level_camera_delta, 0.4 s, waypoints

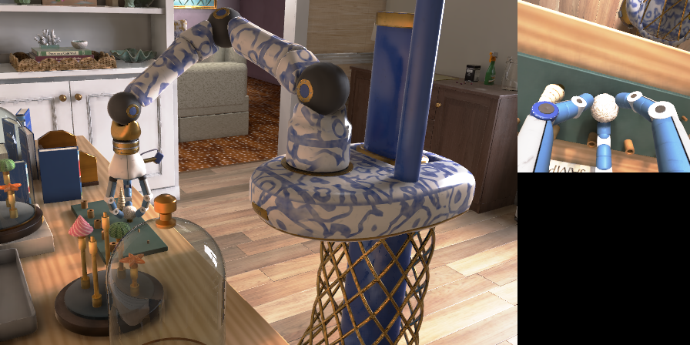R -298 504 1147, -1 100 0, 27 0 -96, 32, tips 0 -23 147, 21 13 147, -21 12 147. Base. Camera 547, 1 33 94, 100 -4 0

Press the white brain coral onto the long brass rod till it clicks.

R500485496500500500483t500514493i484490491m516490491 B500500500
